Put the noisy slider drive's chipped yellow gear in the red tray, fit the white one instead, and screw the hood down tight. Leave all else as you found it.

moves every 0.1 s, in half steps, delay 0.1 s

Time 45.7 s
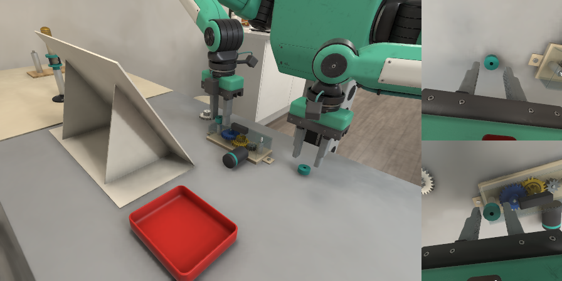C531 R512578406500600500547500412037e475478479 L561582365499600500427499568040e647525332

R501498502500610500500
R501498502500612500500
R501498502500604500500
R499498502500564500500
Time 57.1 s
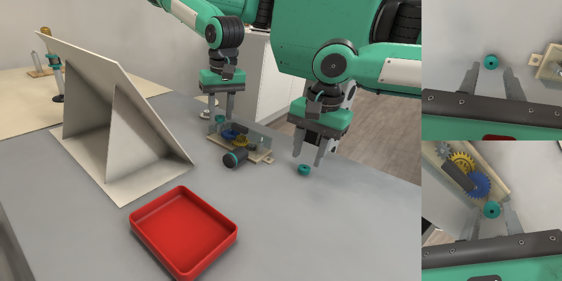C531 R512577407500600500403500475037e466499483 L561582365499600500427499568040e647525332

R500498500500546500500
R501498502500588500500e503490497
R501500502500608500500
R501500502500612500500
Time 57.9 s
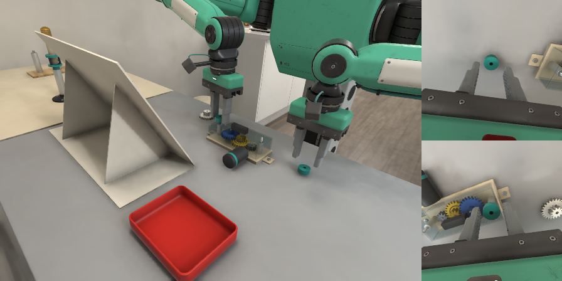C531 R512577406500600501459499591037e467495482 L561582365499600500427499568040e647526332

R499498502500610500500
R499498502500612500500
R501500502498612499500
R501500502498610499500e505486497
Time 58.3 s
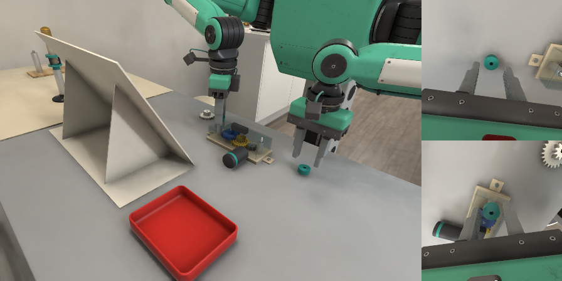C531 R512577406500600501541499591037e468492482 L561582365499600500427499568040e647525332

R499498502500612500500
R501498502500612500500
R501500502500610500500e507482496
R499498502500612500500
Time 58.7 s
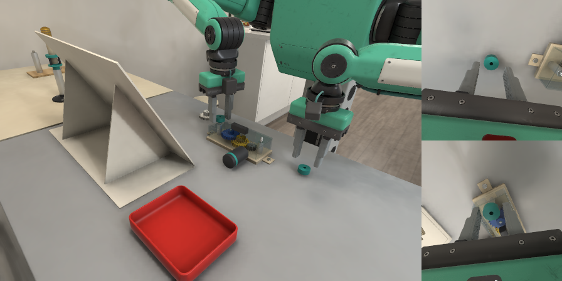C531 R512578406500600501595500530037e470488481 L561582365499600500427499568040e647526332

R499498502498612499500
R501500502498612499500e510480495
R501498502500612500500
R501498502500610500500
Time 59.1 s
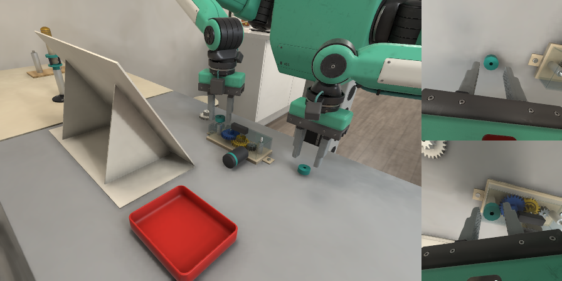C531 R512578406500600500585500448037e472483480 L561582365499600500427499568040e647526332

R499500502500610500500
R499500504500612500500e516474490
R499498502500612500500
R501498502500610500500
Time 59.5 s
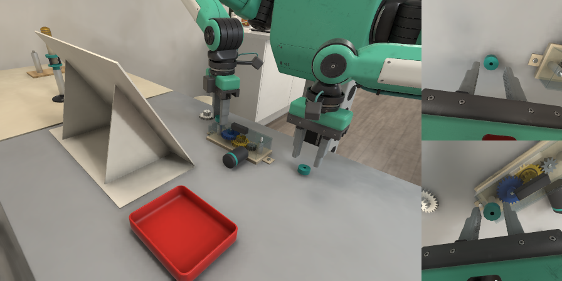C531 R512578406500600500518500402037e476477478 L560582365499600500427499568040e647525332

R501498502500610500500
R499498504500604500500
R499498502500564500500
R501500502500524500463
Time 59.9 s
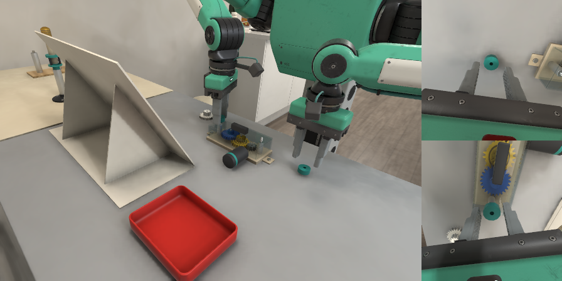C531 R512578406500600500451500413037e479472477 L561582365499600500427499568040e647525332

hold
hold
hold
R499498504498492499500
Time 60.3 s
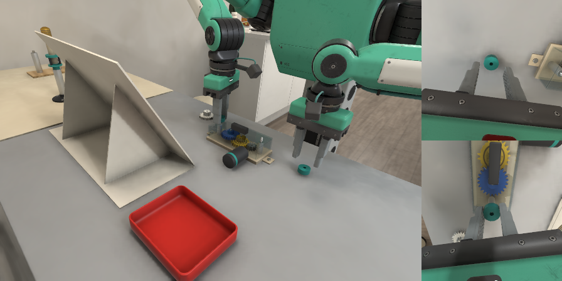C531 R512578406500600500449500414025e479472477 L561582365499600500427499568040e647525332

R499498504500452500500
R501496504500410500500e484524505
R501496504500392500500
R501496504500388500500
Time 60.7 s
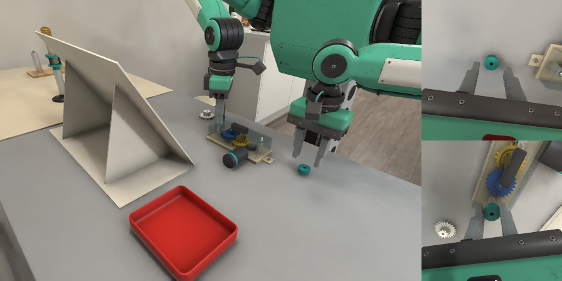C531 R512578406500600500503500400025e476476478 L560582365499600500427499568040e647525332

R501496504500388500500
R501496504500390500500
R501496504500388500500e488524505
R501494504500388500500
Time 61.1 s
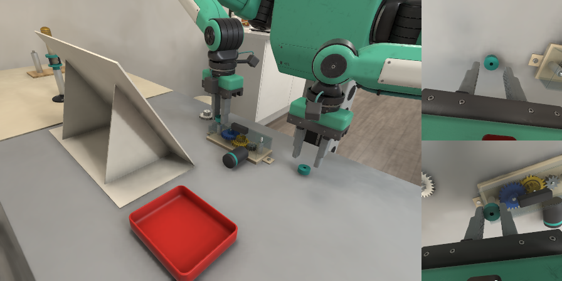C531 R512578406500600500577500436025e473482480 L560582365499600500427499568040e647525332

R501494504500388500500
R501494504500388500500
R501494504500388500500e494520500
R501494504500388500500
